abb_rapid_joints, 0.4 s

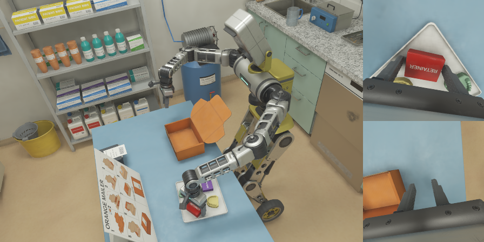R joints 88 44 -79 96 82 -94 -129, 505 -205 142, 17 0 -99, 0 -100 0, 35. L joints 89 44 -107 48 -79 77 33, 559 418 19, 0 0 -100, 49 -87 0, 85. Torso joints 397. Base. Camera 708 1111 1165, -16 -73 -66, -95 30 -11
T_ROB_R: MoveAbsJ [88.0,44.0,-78.6,95.6,81.8,-94.0,-129.5], vmax, fine, tool0;
T_ROB_R: g_MoveTo 35.3;
T_ROB_L: MoveAbsJ [88.8,43.7,-106.5,48.0,-78.7,76.7,32.6], vmax, fine, tool0;
T_ROB_L: g_MoveTo 85.2;
Set_torso [397.5];
Set_base [0.0,0.0,0.0];

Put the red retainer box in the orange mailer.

T_ROB_L: g_MoveTo 79.1;
Set_base [-0.1,0.0,0.0];
